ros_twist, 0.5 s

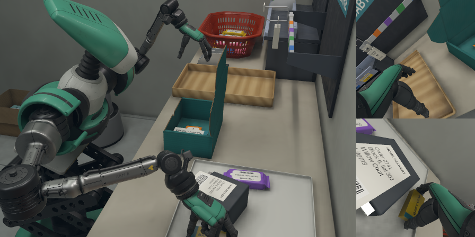R 609 -384 803, -1 -17 -98, 100 -5 0, 79, tips 15 0 126, 24 94 126, 6 94 125, -9 40 60, -21 40 54. L 400 421 953, 0 0 -100, -100 0 0, 96, tips 15 12 123, 21 -106 124, 4 -106 125, -13 -107 122, -28 -104 102. Base. Camera 699 -1048 1521, -21 84 -50, 97 24 0

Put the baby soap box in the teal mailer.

right_twist: {linear: {x: -0.021, y: 0.047, z: 0.177}, angular: {x: 0.00, y: 0.00, z: 0.01}}
right_gripper: {position: 0.063}
right_thumb: {thumb_x: 0.000, thumb_y: 0.005, thumb_z: -0.002}
right_index: {index_x: 0.000, index_y: -0.004, index_z: -0.001}
right_middle: {middle_x: 0.000, middle_y: -0.003, middle_z: 0.000}
right_ring: {ring_x: -0.001, ring_y: 0.003, ring_z: -0.005}
right_little: {little_x: -0.001, little_y: 0.001, little_z: -0.003}
left_twist: {linear: {x: 0.000, y: 0.000, z: 0.000}, angular: {x: 0.00, y: 0.00, z: 0.00}}
left_gripper: {position: 0.096}
left_thumb: {thumb_x: 0.000, thumb_y: 0.000, thumb_z: 0.000}
left_index: {index_x: 0.000, index_y: 0.000, index_z: 0.000}
left_middle: {middle_x: 0.000, middle_y: 0.000, middle_z: 0.000}
left_ring: {ring_x: 0.000, ring_y: 0.000, ring_z: 0.000}
left_little: {little_x: 0.000, little_y: 0.000, little_z: 0.000}
cmd_vel: {linear: {x: 0.000, y: 0.000}, angular: {z: 0.000}}
